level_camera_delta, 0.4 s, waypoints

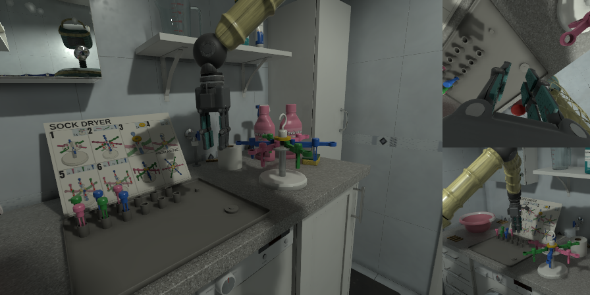R -21 113 588, 0 100 1, 94 0 -35, 32. Base. Camera 307, -1 22 98, 100 5 0

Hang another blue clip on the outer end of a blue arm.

R390517474500450501500 B500500500
